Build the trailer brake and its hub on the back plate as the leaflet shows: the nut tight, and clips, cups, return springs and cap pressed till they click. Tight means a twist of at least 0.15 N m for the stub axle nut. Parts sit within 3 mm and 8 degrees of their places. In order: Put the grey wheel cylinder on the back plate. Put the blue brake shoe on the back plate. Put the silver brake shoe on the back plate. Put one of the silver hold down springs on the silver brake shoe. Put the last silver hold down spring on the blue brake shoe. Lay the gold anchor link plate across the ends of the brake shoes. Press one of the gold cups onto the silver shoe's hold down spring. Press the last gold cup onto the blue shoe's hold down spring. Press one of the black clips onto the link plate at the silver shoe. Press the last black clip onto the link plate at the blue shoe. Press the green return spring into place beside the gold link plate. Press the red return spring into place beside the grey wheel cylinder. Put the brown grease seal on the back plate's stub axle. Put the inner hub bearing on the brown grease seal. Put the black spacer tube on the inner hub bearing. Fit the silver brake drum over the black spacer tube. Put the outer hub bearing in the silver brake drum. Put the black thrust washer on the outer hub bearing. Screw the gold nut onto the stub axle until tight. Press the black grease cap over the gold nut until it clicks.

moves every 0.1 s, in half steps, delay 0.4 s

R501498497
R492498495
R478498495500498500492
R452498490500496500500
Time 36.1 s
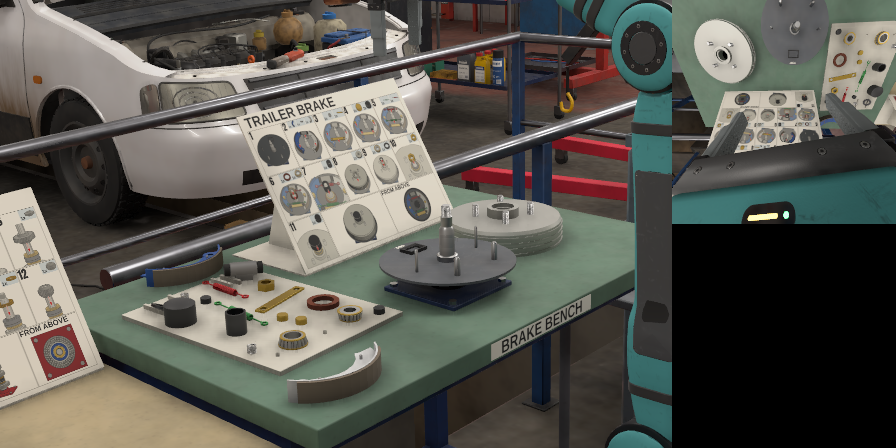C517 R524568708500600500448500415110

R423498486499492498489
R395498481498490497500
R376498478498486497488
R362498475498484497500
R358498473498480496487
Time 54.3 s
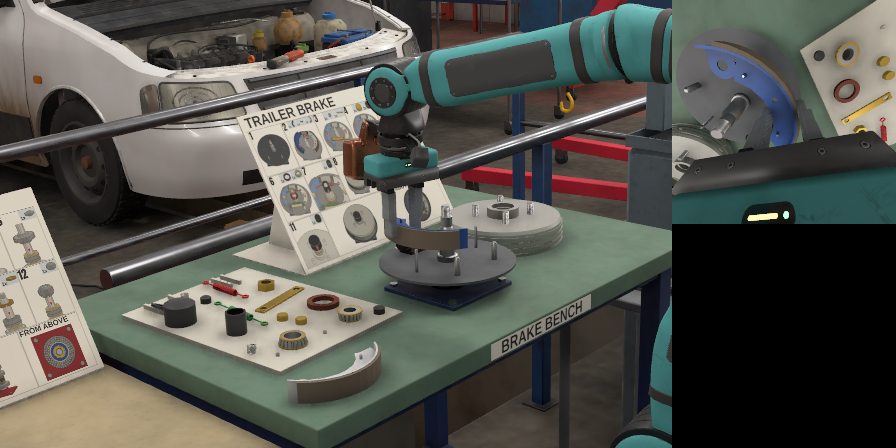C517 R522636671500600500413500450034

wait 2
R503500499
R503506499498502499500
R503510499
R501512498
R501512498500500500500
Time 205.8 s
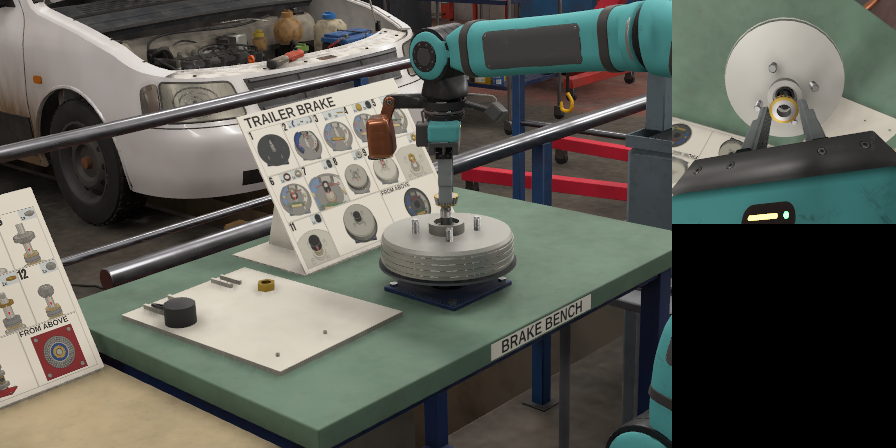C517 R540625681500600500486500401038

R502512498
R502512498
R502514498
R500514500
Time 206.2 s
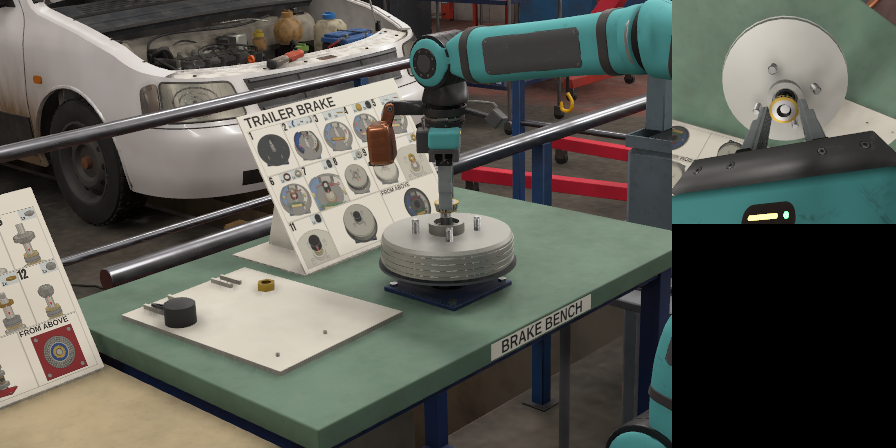C517 R540628681500600500486500401038

R500514500
R500514500
R502514500
R502514500
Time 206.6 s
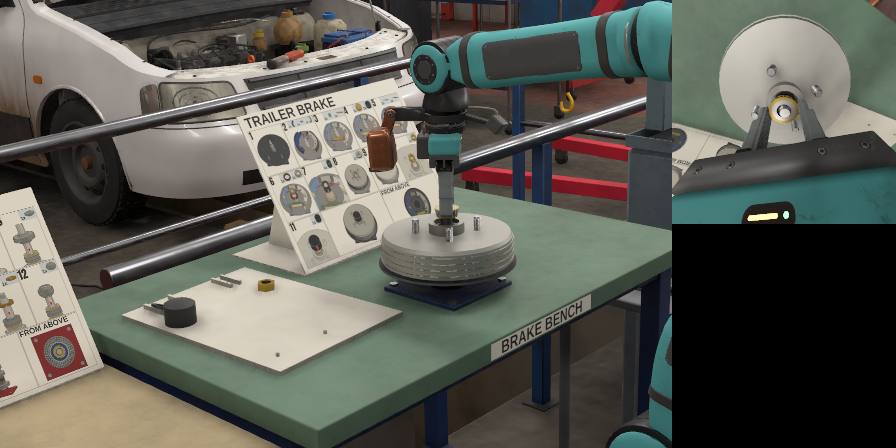C517 R540630680500600500486500401038

R502512500
R502508500
hold
R502502500
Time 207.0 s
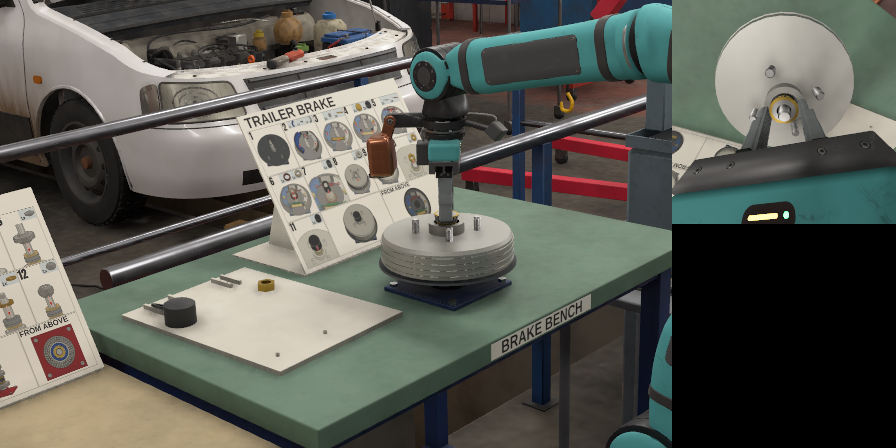C517 R540633680500600500486500401038

hold
hold
R502498500
hold
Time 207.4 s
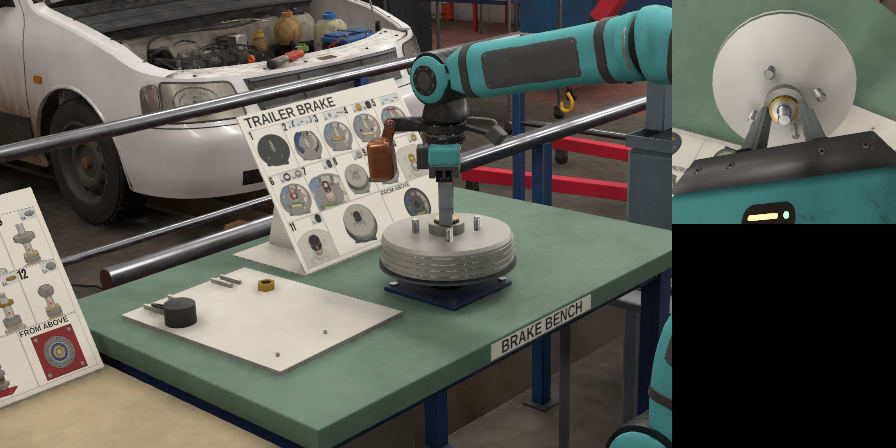C517 R540634680500600500486500401038

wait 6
R502498500500500500510
R502498500500500500508
hold
R502488498
R502476498
R483462496502496500500
R459452494500492502500
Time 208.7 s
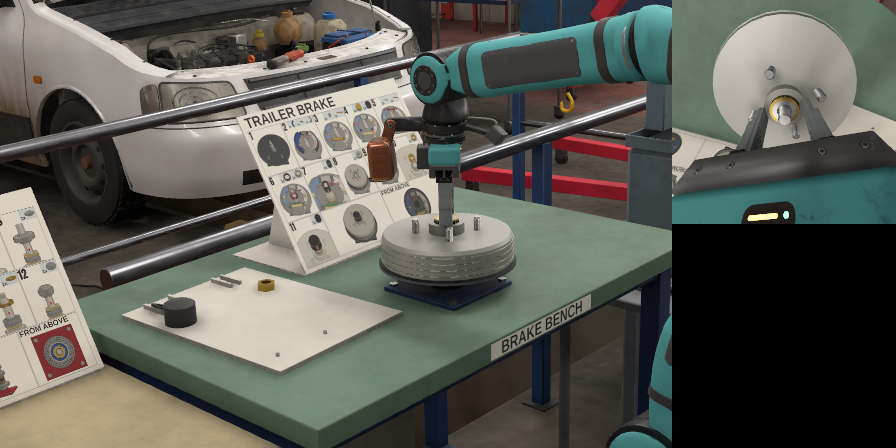C517 R540634681500600500486500401046

R422458490501486506500
R388474487501480508497
R366486484501476512500
R352494481499472514500
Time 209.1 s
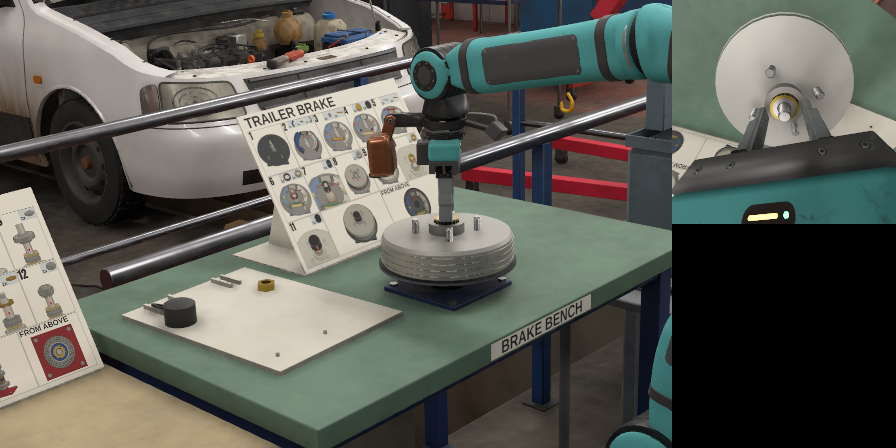C517 R540631680500600500487500401046

R349496478499468516500
R346498478498466516500
R347498477497462518500
R345498477496462518497
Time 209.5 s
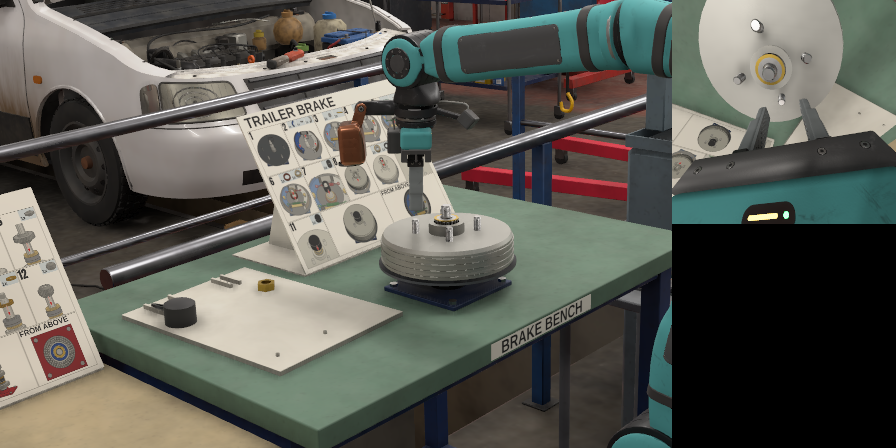C517 R522626679496600501498500400043

R346498477495460519500
R346498477494460519500
R345498476493458519500
R346498476494458519500
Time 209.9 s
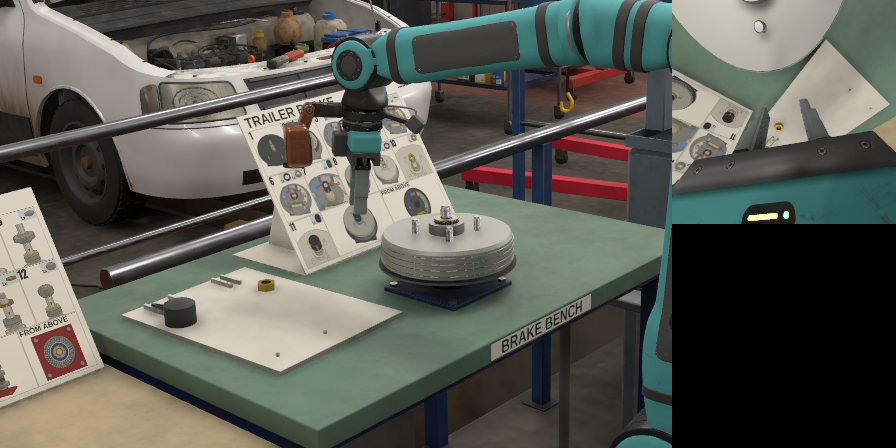C517 R499626676488599498516500401043

R346496477493460519500
R348496476492460518500
R348496476492462516500
R348498477491464515500
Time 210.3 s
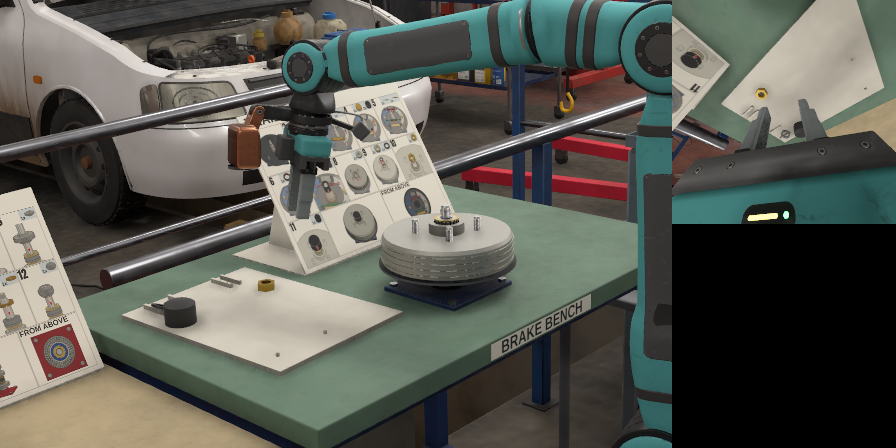C517 R474626672480598492537500407040

R349504477491466513500
R354512477490468513500
R379542480491472511500
R413578486492476509500
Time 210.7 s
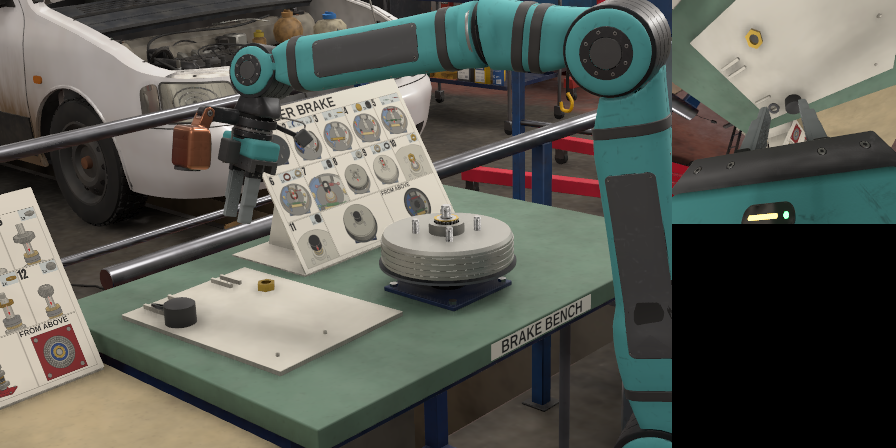C517 R454626669475596484554500416040

R449602492
R476606495496492504500
R492590500
R499568499
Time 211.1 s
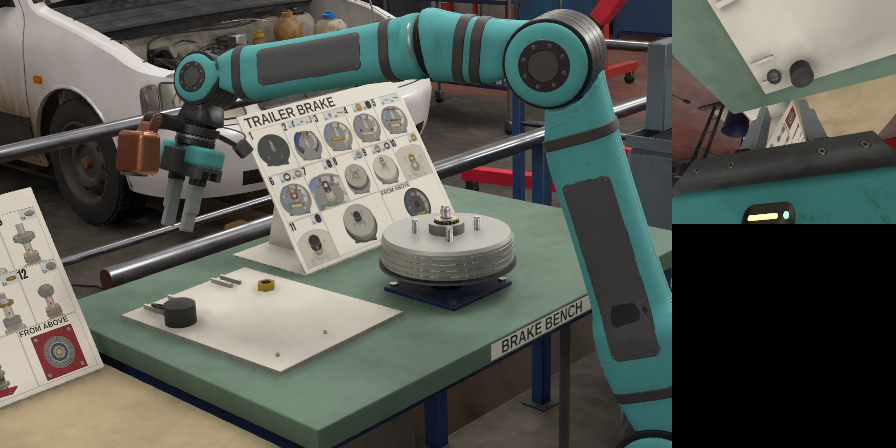C517 R431628665473593475568500427040

R500544500
R503522500
hold
hold
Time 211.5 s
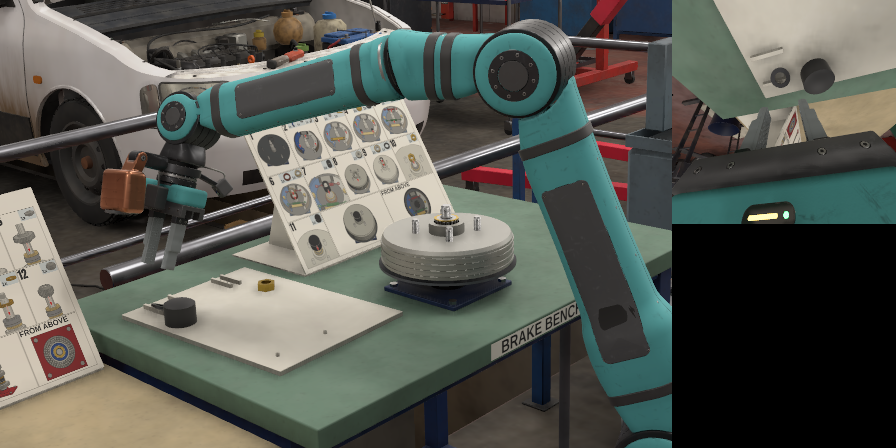C517 R424644664473592471573500431040

hold
R502504499
R503512500500498500500
R503526500502498499500
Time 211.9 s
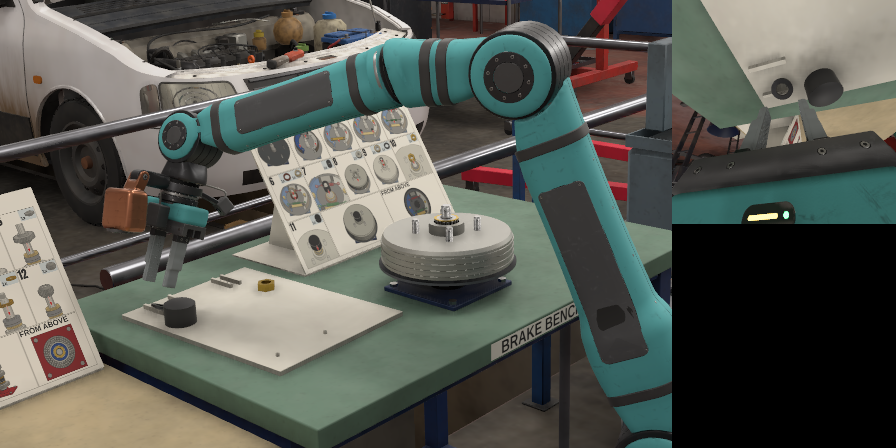C517 R424650664473592471573500431040

R503538500
R503542500502498499500
R503540500
R503530500
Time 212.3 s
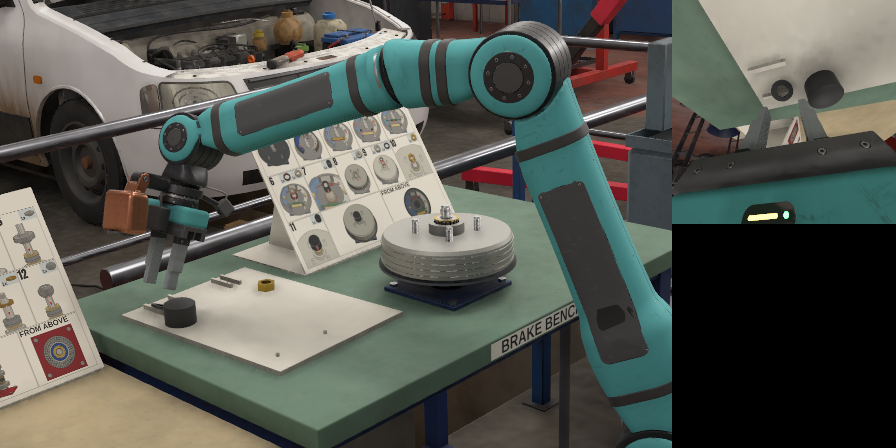C517 R424651664473592471573500432040

R502520499
R502512499
hold
hold
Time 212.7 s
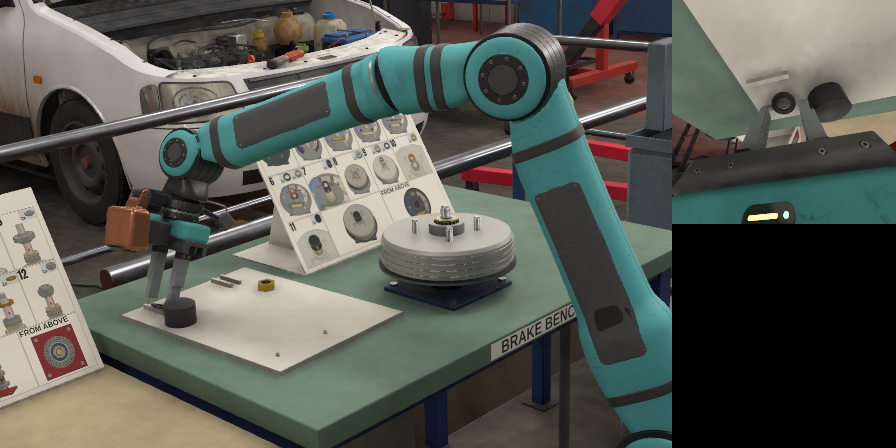C517 R424658665474592471574500432040

R503498500
R503498500500500500488
hold
hold
